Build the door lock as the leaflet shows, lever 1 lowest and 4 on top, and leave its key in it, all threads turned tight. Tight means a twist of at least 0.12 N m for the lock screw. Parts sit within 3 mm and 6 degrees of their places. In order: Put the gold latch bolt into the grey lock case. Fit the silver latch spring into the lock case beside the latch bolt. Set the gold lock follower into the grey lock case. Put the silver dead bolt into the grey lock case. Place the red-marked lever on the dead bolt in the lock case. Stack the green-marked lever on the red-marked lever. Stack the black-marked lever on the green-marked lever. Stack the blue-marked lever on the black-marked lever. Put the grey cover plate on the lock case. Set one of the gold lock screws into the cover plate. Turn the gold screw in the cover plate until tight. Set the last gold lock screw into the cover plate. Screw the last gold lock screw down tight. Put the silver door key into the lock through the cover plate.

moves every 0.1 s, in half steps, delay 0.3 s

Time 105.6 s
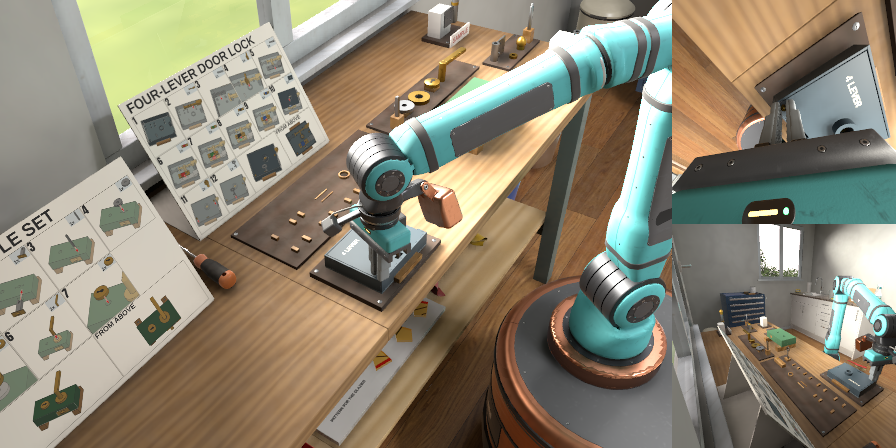C541 R509711459499600500445500584008

R502496500500408500508
R502496500500370500500
R502498500500360500500
R502498500500358500500
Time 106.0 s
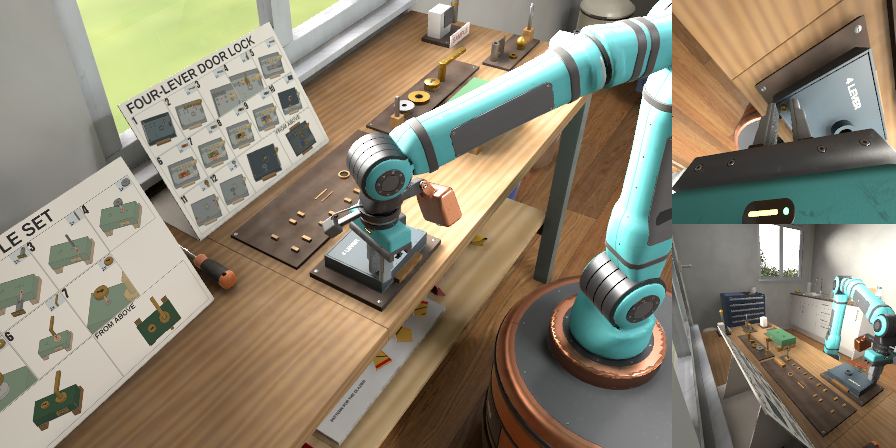C541 R509711459500600500436500577018

R502498500500358500500
R502498498502360500500
R504498499500360502500
R504496499500360502500
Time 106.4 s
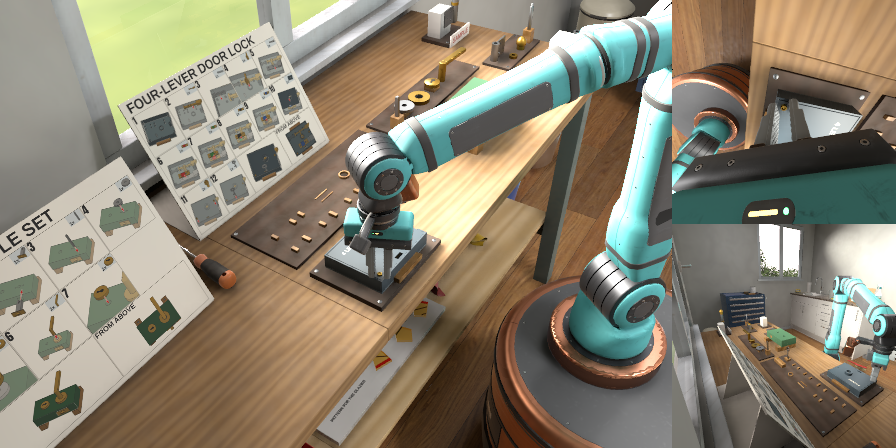C541 R509711459500600499400500506016

R504496501500360502500
R502496500500360502500
R502498500500360500500
R502498500500360500500
